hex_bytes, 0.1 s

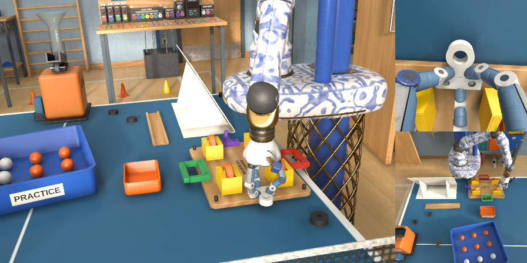R 136 533 902, 0 100 4, -96 -1 29, 20, tips 0 -18 144, 12 5 144, -21 10 146. Base. Camera 566, -2 37 93, 100 5 0

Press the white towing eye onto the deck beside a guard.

8027FF828800800800D59800800800800800800800800800800800800
